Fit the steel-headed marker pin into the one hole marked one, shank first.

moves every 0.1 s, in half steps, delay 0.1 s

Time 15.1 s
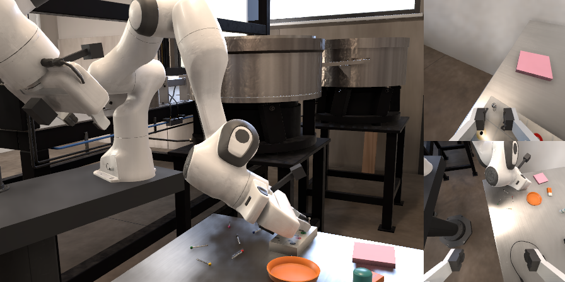C511 R450524421545576547574498433080e334430446 L550588465586551498498500400035e476471530

L472462501501500526535
L464448500500500530500
L458438500500500534500
L456434500500500532500
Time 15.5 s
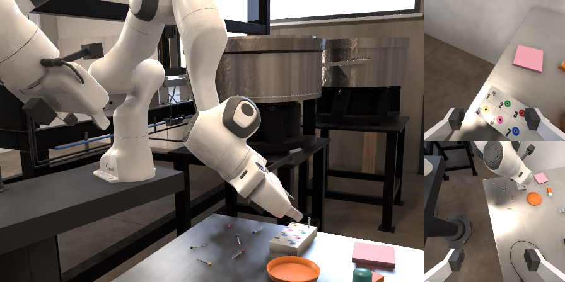C511 R449524421545576547574498433080e334430446 L544578465574567498498500400080e475462537

L458434502500500530500
L466444500501500524500
L476460501501500516500
L484480499501500510500
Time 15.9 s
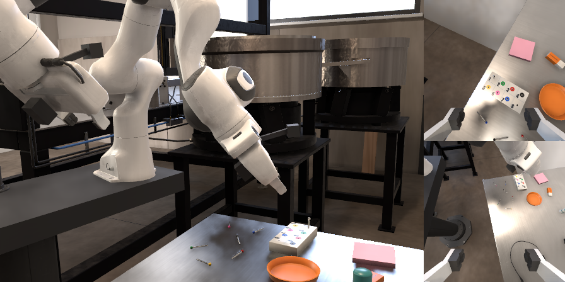C511 R449524421545576547574498433080e334430446 L535565465560580498497500400080e471451547

hold
L500498500
hold
hold
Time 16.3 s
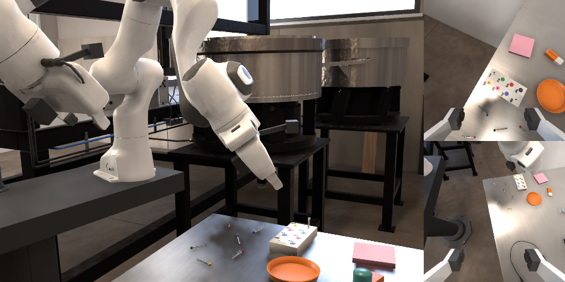C511 R449524421545576547574498433080e334430446 L534563466558582499497500400080e470449549

L500500500
hold
hold
hold
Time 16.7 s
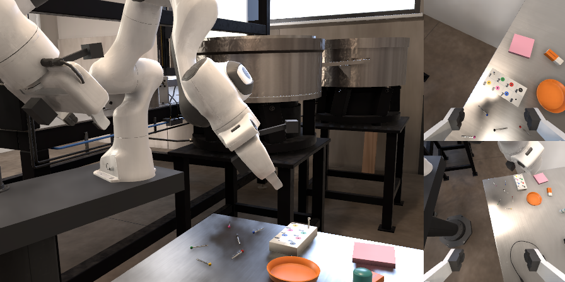C511 R449524421545576547574498433080e334430446 L534563466558582499497500400080e470449549

hold
hold
hold
hold
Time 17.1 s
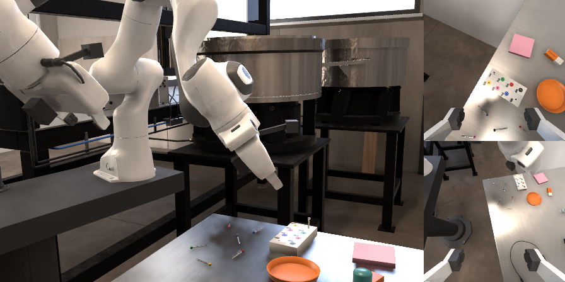C511 R449524421545576547574498433080e334430446 L534563466558582499497500400080e470449549

done
